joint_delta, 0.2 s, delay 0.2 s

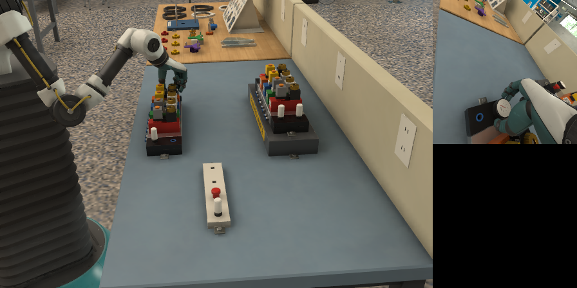R joints 15 18 117 26 -91 -5, 483 -271 63, 0 0 -100, 96 28 0, 49, tips 15 15 124, 23 79 125, 7 79 125, -10 41 66, -21 39 60. Torso joints 354. Base. Camera -175 -1563 638, 47 74 -48, 83 -55 -3

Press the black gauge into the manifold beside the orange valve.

R499500500499501500491t500505500i501496500m500495500l500500500 B500500500
